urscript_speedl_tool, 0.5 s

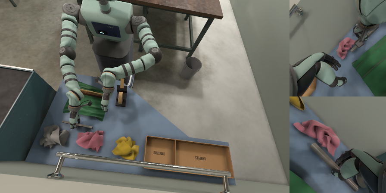R -326 861 201, -3 99 -14, -19 -15 -97, 9, tips 13 31 103, 17 52 104, 3 54 104. L -148 770 294, -1 100 -6, 12 6 99, 31, tips 12 -17 104, 18 -61 105, 3 -61 105. Base. Camera 875, 10 90 43, 99 -11 0

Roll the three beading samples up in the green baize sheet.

speedl(in_tool([0.000, 0.000, -0.002, 0.00, 0.00, 0.00]), a=5) # right
rq_move(255) # right
set_thumb([0.000, 0.006, -0.002]) # right
set_index([0.001, -0.005, -0.001]) # right
set_middle([0.000, -0.007, 0.001]) # right
speedl(in_tool([0.000, 0.000, 0.000, 0.00, 0.00, 0.00]), a=5) # left
rq_move(155) # left
set_thumb([0.000, 0.000, 0.000]) # left
set_index([0.000, 0.000, 0.000]) # left
set_middle([0.000, 0.000, 0.000]) # left
set_base([0.000, 0.000, 0.000])
